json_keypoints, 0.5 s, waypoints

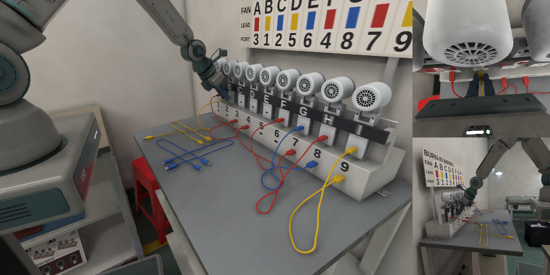R 634 290 920, 55 10 -83, 17 -99 0, 11. Camera 310 -468 1173, 26 85 -46, 94 -32 -7
{"arm": {"points": [568.1, 278.9, 1019.8, 631.6, 305.9, 920.4, 636.9, 275.1, 920.4]}}

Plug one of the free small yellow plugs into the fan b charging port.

{"arm": {"points": [569.0, 279.2, 1020.8, 634.6, 301.0, 922.3, 638.1, 281.3, 922.2]}}
